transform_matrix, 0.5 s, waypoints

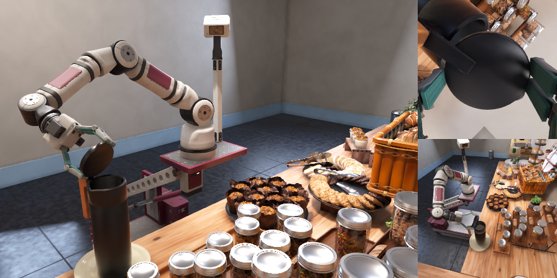R 578 -579 323, 89 24 -40, 14 68 72, 93. Camera 1335 -893 608, -70 65 -30, 68 73 -1
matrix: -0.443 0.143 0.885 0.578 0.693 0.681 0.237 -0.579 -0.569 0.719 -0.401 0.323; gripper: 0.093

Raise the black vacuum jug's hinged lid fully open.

matrix: -0.329 0.004 0.944 0.567 0.722 0.645 0.249 -0.582 -0.608 0.764 -0.215 0.328; gripper: 0.074
